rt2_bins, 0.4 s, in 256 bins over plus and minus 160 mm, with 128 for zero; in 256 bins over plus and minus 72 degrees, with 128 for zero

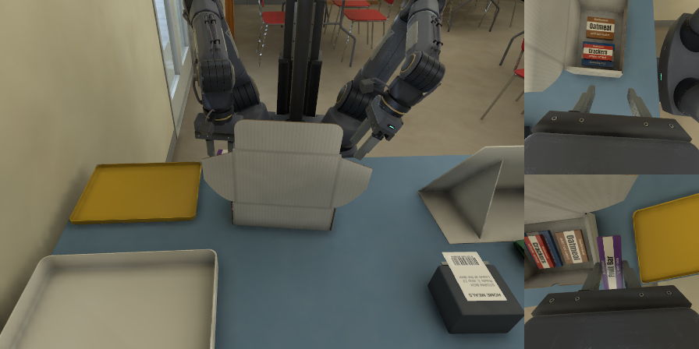R 469 -184 138, 1 0 -100, 1 -100 0, 37. L 420 157 175, 1 -44 -90, -100 -3 0, 60. Base. Camera 1157 -13 665, -77 -8 -63, -11 99 1

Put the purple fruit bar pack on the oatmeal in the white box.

0 133 205 99 128 128 130 181 128 129 128 128 128 128 117 128 128 128
